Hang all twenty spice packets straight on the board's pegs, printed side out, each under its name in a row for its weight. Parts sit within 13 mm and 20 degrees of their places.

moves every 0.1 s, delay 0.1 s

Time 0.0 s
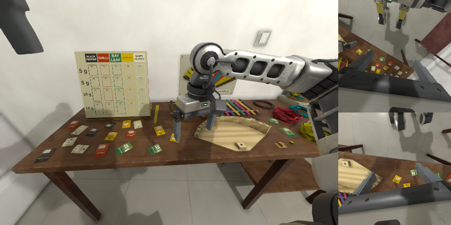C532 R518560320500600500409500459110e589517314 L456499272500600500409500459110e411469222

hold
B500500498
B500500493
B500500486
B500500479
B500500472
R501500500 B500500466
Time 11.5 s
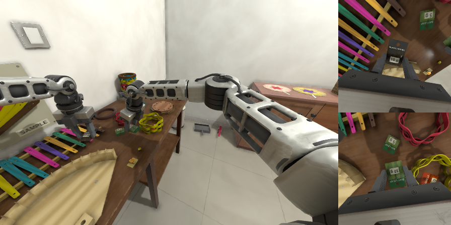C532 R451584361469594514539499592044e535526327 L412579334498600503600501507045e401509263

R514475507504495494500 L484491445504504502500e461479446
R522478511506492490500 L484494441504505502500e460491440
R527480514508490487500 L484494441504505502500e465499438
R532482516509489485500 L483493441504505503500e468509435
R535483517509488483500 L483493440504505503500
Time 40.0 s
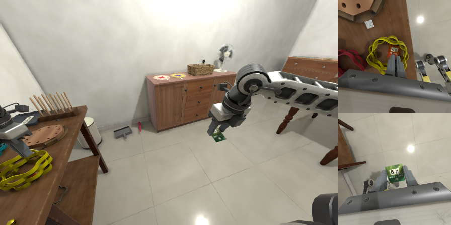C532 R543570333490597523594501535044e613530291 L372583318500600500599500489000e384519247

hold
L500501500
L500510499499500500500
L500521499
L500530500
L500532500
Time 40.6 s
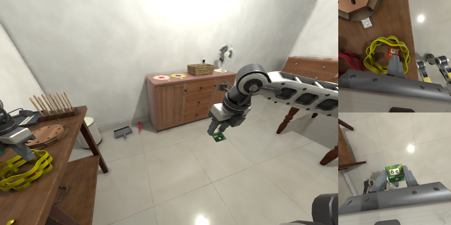C532 R543570333490597523594501535044e613530291 L372591317500600499599500489000e384523248

L500525500
L500516500
L500509500
L499505499
L497503498
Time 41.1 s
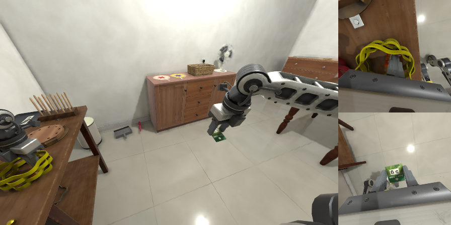C532 R543570333490597524594501535044e613530291 L372600317500600500599500489000e384527249

L495503495
L492503492
L491503490
L492503491e497497494
L494502494
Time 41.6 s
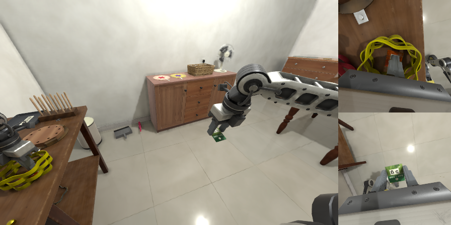C532 R543570333490597524594502535044e613530291 L368600314500600500599500489000e382526246

L496500496
L498497498
L500492500
L501489501
L500492500
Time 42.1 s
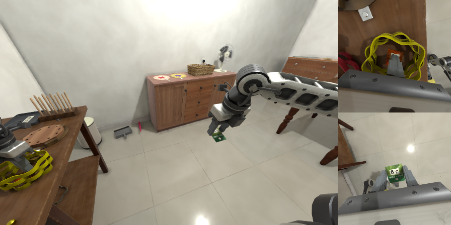C532 R543570333490597523594501535044e613530291 L368597313500600500599500489000e382524245

hold
hold
hold
L500500500500500500540
L500500500500500500540
L500500500500500500540
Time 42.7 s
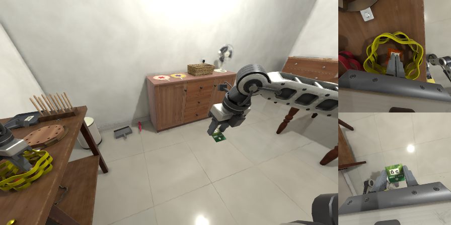C532 R543570333490597524594501535044e613530291 L368596313500600500599500489031e382524245

hold
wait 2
L500501501
L501503502501499500500
L501507501
L500511500
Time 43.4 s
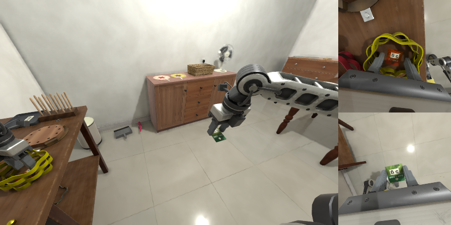C532 R543570333490597523594501535044e613530291 L368597314500600500600500490055e382525245

L500513500
L500510500
L500505500
hold
hold
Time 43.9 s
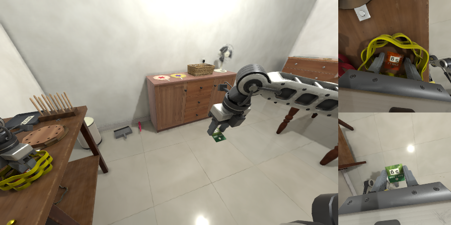C532 R543570333490597523594501535044e613530291 L368602314500600501600500490055e382527245

hold
L500500500500500500486
hold
hold
hold
R496498501501497499500 L500498500
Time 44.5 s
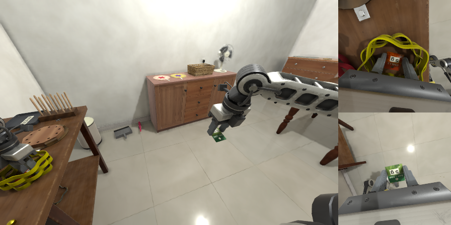C532 R543570333490597523594501535044e613530291 L368602314500600501600500490045e382527245

R490496503504492498500 L500496500
R480491506508484496500 L500491500
R468486509512475493500 L500485500
R458482511515468490500 L500480501
R453480513517464487500 L500476500
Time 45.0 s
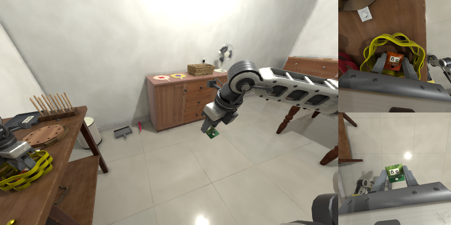C532 R531565336489593534579487560044e604525302 L368597314500600501600500490045e381524245

R451479514518463485500 L500472500
R451478513519464483500e458476529 L501471499
R451478513519465481500e455473524 L505472498500502500500
R451478514519466479500 L509473495501504501500
R451478514519467477500 L515474492503506501500
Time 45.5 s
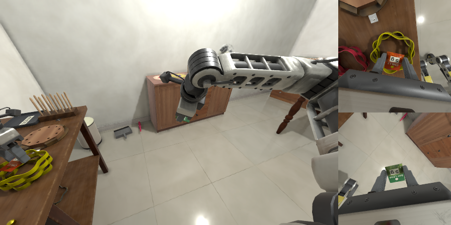C532 R504553344487581557513445582044e581512318 L369582313500600501599500488045e381517241

R451478513519469475500 L521474489504509501500
R451478513520470473500 L525475487504512501500e495485476
R451479513520472472500 L529475485505513501500
R451479514520474470500 L531476484505514501500
R451478514520475469500 L530477485505514502500
